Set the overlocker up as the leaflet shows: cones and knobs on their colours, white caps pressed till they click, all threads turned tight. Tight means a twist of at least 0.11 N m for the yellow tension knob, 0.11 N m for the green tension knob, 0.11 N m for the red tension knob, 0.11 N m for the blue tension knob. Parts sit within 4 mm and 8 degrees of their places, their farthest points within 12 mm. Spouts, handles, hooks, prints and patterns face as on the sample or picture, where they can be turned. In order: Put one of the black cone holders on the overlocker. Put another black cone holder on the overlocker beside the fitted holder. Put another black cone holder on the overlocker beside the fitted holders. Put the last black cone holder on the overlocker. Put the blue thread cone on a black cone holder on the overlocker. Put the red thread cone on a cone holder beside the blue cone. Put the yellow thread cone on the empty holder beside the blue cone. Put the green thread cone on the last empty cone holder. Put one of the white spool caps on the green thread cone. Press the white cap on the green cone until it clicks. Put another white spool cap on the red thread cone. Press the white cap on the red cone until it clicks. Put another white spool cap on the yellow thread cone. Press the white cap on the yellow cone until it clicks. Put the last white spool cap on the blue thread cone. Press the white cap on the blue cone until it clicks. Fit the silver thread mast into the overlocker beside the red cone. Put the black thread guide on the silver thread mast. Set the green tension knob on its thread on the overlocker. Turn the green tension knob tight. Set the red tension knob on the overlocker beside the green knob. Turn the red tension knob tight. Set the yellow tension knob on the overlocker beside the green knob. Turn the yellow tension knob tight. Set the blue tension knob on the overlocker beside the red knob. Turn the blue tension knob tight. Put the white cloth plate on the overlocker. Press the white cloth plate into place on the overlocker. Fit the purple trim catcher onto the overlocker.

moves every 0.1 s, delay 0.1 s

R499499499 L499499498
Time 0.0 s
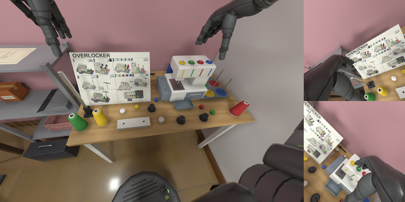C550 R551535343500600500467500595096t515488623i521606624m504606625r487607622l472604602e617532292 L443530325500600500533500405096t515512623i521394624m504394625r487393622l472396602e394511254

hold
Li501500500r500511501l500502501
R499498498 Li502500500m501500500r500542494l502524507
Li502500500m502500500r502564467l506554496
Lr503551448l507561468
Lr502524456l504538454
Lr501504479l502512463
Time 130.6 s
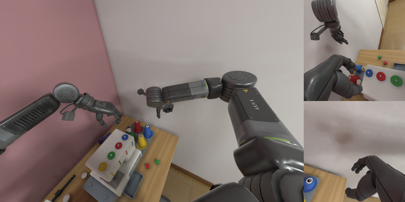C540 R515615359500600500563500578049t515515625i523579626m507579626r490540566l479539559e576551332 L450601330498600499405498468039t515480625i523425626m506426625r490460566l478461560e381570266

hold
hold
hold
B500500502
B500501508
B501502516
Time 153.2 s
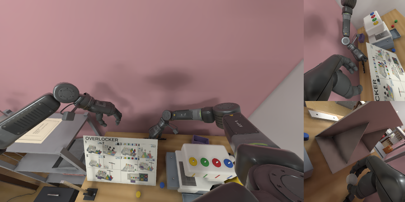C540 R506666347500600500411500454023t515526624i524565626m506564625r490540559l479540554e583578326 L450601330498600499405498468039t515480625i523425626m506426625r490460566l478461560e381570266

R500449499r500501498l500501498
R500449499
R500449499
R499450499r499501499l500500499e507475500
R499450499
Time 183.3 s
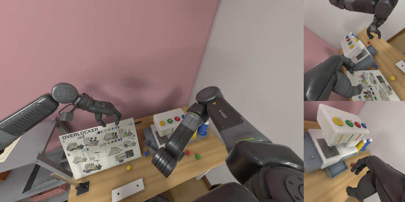C540 R524645308500600500565500576040t515519625i524574625m506575626r490540566l479539560e561569333 L449601329498600499405498468039t515480625i523425626m506426625r490460566l478461560e380570264

B465553500
B464554500
B464554500
B464554500
B466551500
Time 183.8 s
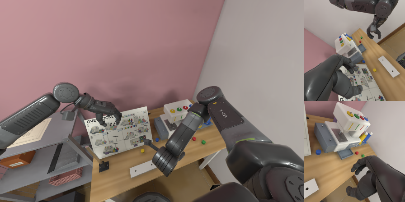C540 R525645309500600500565500576040t515519625i524574625m506575626r490540566l479539560e563569334 L450601330498600499405498468039t515480625i523425626m506426625r490460566l478461560e381570266

B470546500
B474538500
B479532500
B484524500
B490515500
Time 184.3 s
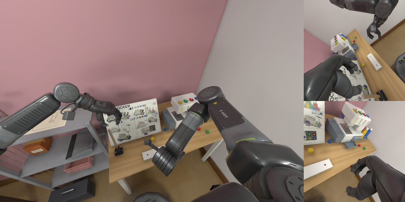C540 R526645310500600501565499576040t515519625i524574625m506575626r490540566l479539560e563569334 L450601331499600499405498468039t515480625i523425626m506426625r490460566l478461560e382570267

hold
hold
hold
L500499501499497498500t500493500i500506500m500505500 B500501500
L496499499498494495500
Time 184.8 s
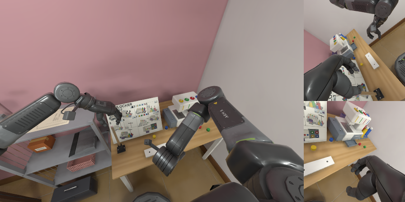C540 R525645309500600500565500576040t515519625i524574625m506575626r490540566l479539560e563569334 L450601331498600499405498468039t515480625i523425626m506426625r490460566l478461560e381570266

L494501499497491492500i500507500m500505500
L494503502496489490500t500496499i500503499
L496504504495487489500t500499500m500503500
L497505504494486489500m500502500
L497504504495487489500t500501500
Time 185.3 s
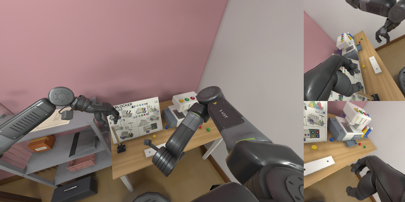C540 R525645309500600500565500576040t515519625i524574625m506575626r490540566l479539560e563569335 L448602332514599493413509451025t515472624i523433625m506432625r490460566l478461560e380574262

L496504504495487489500
L496505503495487489500
L495505502495486489500
L496504502495486489500
L496504503495487489500
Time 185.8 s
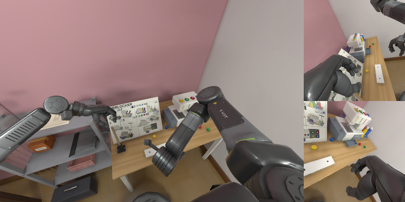C540 R525645309500600500565500576040t515519625i524574625m506575626r490540566l479539560e563569334 L447605334537592490432519430025t515473625i523433625m506433625r490460566l478461560e377580255

L496505503495487489500
L496505503495487489500
L497505502495487489500e496505487
L497505502495486489500
L496505502495487489500
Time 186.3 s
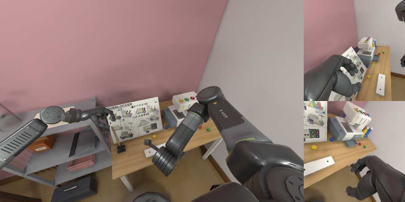C540 R525645309500600500565500576040t515519625i524574625m506575626r490540566l479539560e563569334 L445608336558582493456524413025t515473625i523433625m506433625r490460566l478461560e375584249

L496505502495487489500
L497505502495487489500
L497505502495487490500
L497505502495486490500
L498506502495486489500
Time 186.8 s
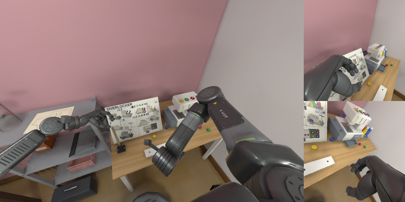C540 R525645309500600500565500576040t515519625i524574625m506575626r490540566l479539560e563569334 L443610338574568502484521404025t515473625i523433625m506433625r490460566l478461560e374588242

L497505502495487489500
L497505502495487489500
L497505502495486489500
L498506501495486489500e496494494
L498505501495487489500
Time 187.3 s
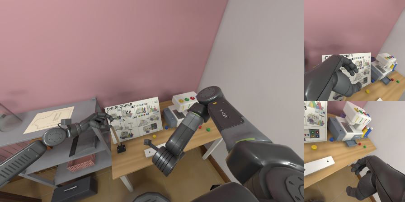C540 R525645309500600500565500576040t515519625i524574625m506575626r490540566l479539560e563569334 L442613341584552517513511401025t515473625i523433625m506433625r490460566l478461560e373589237

L498505501495488490500
L499508501496491492500
L500510500498494495500
L500506500499497497500
hold
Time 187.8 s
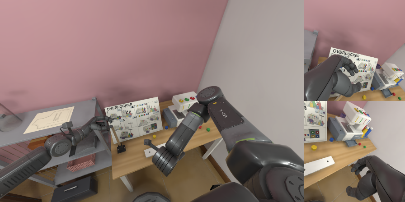C540 R525645309500600500565500576040t515519625i524574625m506575626r490540566l479539560e563569334 L441617342587540529532501405025t515473625i523433625m506433625r490460566l478461560e373590235

hold
L501499499
hold
L501499499
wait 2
L501500500
L502501500
hold
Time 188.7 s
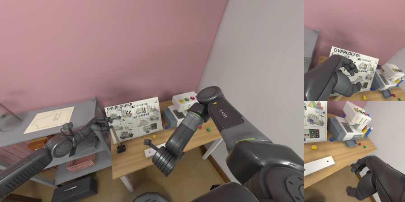C540 R525645309500600500565500576040t515519625i524574625m506575626r490540566l479539560e563569334 L441618342587539530533500405025t515473625i523433625m506433625r490460566l478461560e373590235

hold
L501499500
hold
L501500499t500497500i500501501m500503500
L500505497t500495500i500503501m500505500
L500512496500499501500t500495500i500504500m500505500
L500517497t500495500i500506500m500506500
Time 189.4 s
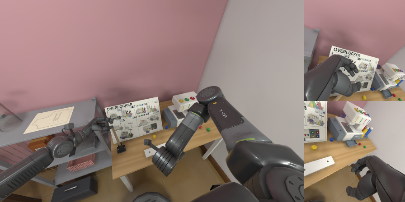C540 R525645309500600500565500576040t515519625i524574625m506575626r490540566l479539560e563569334 L441620342587539530533500406019t515470625i523434626m506437626r490460566l478461560e374592234

L500518498t500495500i500506500m500506500
L500514499t500495500i500506500m500506500
L501510499t499495500i500506500m500506500
L501505499t499495500i500506500m500506500e498493505
Lt499500499i500506499m500501499e498493504
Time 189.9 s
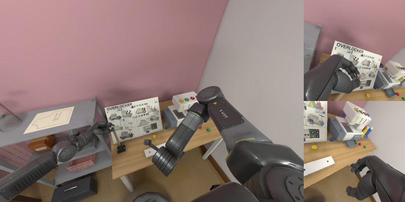C540 R525645309500600500565500576040t515519625i524574625m506575626r490540566l479539560e563569334 L441628341587540531533500406006t516464625i524442626m506444626r490460566l478461560e374592235

Lt500492497i499504498m499505497
Lt502477491i498509496m499511494r500500497l501499498
Lt504465484i497514494m499516492
L501497499t505463481i496517492m499518490r500500497l501499497
L501490499r500500497e503509494
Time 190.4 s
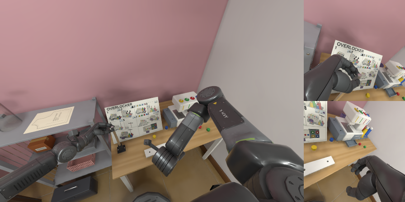C540 R525645309500600500565500576040t515519625i524574625m506575626r490540566l479539560e563569334 L441628341587540531533500406002t515463624i524446625m502446626r490460564l479460558e374590236

L501481500r500500497l500500498e503510492
L501474499r500500497l500500498
L501470499r500500497l500500498
L501468499
L502467501t505465482r500499497l500499498
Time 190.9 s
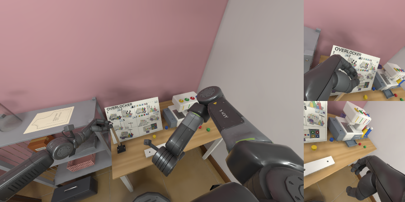C540 R525645309500600500565500576040t515519625i524574625m506575626r490540566l479539560e563569334 L441617341586540531533500406002t514462624i519445625m504445626r490460560l479460554e374592233

L506465509500496499500
L509463518500492500500
L512461525500488500500t501466482i501520491r500499498l500499498
L513458529500486500500
L513456530500486500500
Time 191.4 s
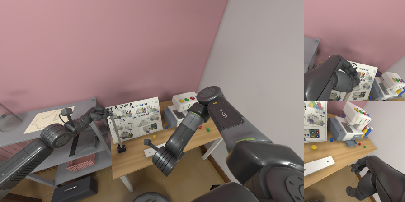C540 R525645309500600500565500576040t515519625i524574625m506575626r490540566l479539560e563569335 L444598351582540542546500411001t517462624i524444626m504447625r490458557l478459552e381598244

L513456530500486500500t500465482i494517493r499499499
L513458529500486500500t503465482i493513494m500519489e525497545
L514458529501486500500e526490546
L514458528501486500500i495516492r500499500e529485546
L513460527500486500500e529481543
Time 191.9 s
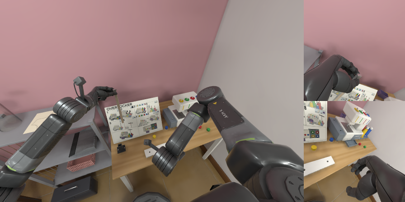C540 R525645309500600500565500576040t515519625i524574625m506575626r490540566l479539560e563569334 L450575368568539562567500426002t513462624i523446625m508445626r490458556l478458551e395595268

L510468521500489500500
L507477514500493500500
L503488506t507465482
hold
L499499498501499500500
